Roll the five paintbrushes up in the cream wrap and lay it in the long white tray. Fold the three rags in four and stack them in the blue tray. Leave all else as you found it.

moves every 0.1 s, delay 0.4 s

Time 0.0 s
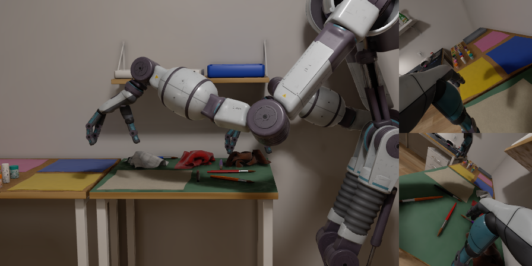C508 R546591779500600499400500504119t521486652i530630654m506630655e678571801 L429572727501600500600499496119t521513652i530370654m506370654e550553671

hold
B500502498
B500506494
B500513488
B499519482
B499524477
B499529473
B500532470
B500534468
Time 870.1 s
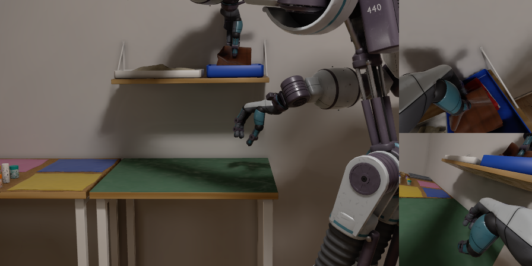C508 R539575754463592510448470580044t521526653i530590655m506590654e681525771 L534502811499599486501486401000t521455654i530437655m505441654e480447691

L500504504502500500500
L500503504503500500500
L500503504504500500500
L500503504505500499500
L500503503506500499500
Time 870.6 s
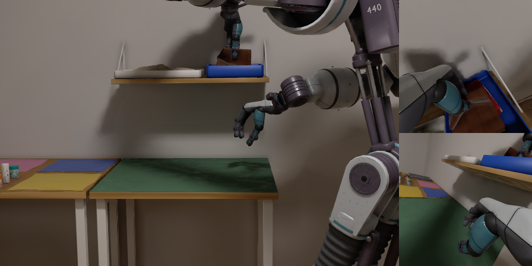C508 R539575754463592510448470580044t521526653i530590655m506590654e681525771 L534504813499599488501488401000t521455654i530437655m505441654e480448692

L500503503506500500500
L500503504505500500500
L500503504505500500500e496502496
L501503503505500500500e496501496
L500502502505500500500
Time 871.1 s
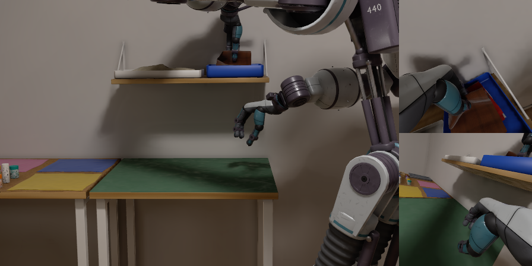C508 R539575754463592510448470580044t521526653i530590655m506590654e681525771 L534506816500600496501496400000t521455654i530437655m505441654e478451690

L500501502
hold
hold
hold
Li499514495m501504498
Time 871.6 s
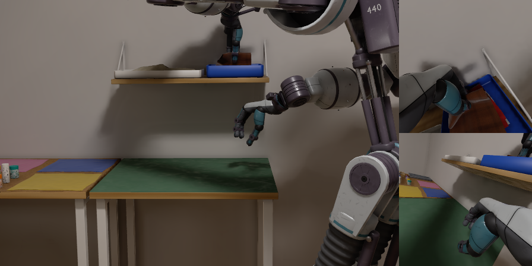C508 R539575754463592510448470580044t521526653i530590655m506590654e681525771 L535507818500600506501506400000t521455654i530437655m505441654e476452688

Lt501488496i500504498m501497499
Lt501500498i500492499m501488500
Lt500506499i500490499m500486500
Lt501508500i500484500m500486501
Lt500508501i500486500m500490501
Lt500503500i500493500
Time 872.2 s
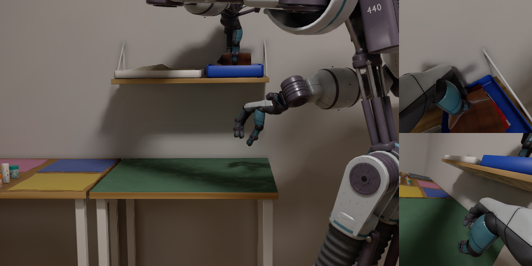C508 R539575754463592510448470580044t521526653i530590655m506590654e681525771 L535507818500600507501507400000t521456654i530438655m505440654e476453688

Li500499500m500498500
hold
hold
L500499500
hold
